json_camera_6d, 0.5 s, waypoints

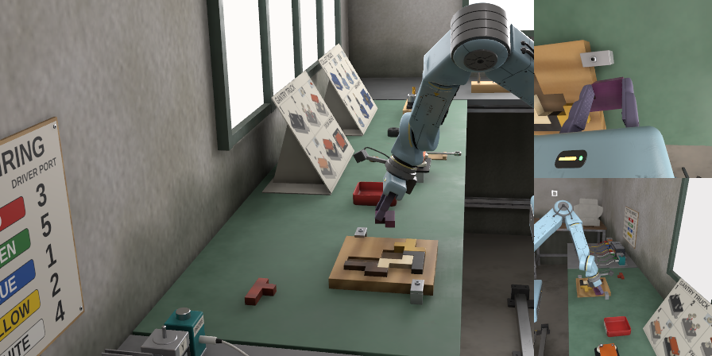R 255 66 1646, -39 86 34, 15 -30 94, 42. Base. Camera 638, -5 -95 -30
{"arm": {"position": [0.255, 0.066, 1.646], "rotation": [-0.910, -0.414, 0.016, 0.153, -0.300, 0.942], "gripper": 0.042}, "base": [0.000, 0.000, 0.000]}

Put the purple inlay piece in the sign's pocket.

{"arm": {"position": [0.253, 0.094, 1.541], "rotation": [-0.897, -0.436, 0.077, 0.228, -0.306, 0.924], "gripper": 0.032}, "base": [0.000, 0.000, 0.000]}
